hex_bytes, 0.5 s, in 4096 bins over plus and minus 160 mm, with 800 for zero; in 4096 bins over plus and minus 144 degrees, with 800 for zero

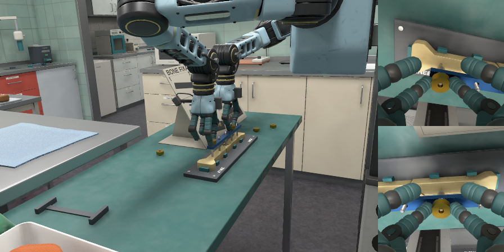R 105 303 1006, 0 100 0, 53 0 85, 37, tips 19 -26 111, 19 26 111, -19 17 130, -19 -17 130. L 31 304 870, 0 100 -1, 29 1 96, 36, tips 19 26 110, 19 -26 110, -19 -17 130, -19 16 129. Base. Camera 1239, -2 29 96, 100 5 0

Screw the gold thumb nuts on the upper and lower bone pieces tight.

78A8D38027FD802B5DABB8008008008008008008008008008008008007928D37FF7FC804B62AD8800800800800800800800800800800800800800800800
